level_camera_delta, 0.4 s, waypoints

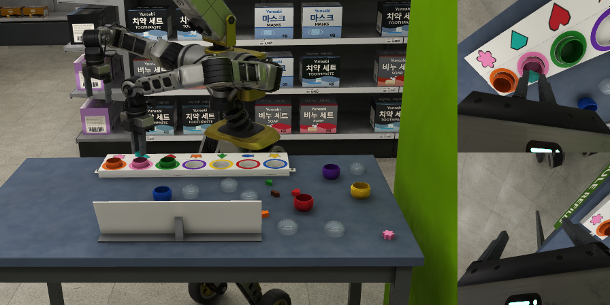R -484 606 2034, -1 100 0, 71 0 -70, 110. L -302 701 1741, 0 100 0, 74 0 -67, 20. Base. Camera 779, -1 38 92, 100 2 0

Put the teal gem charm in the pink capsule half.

R500500500500500500500 L501512502500500500496 B499500500
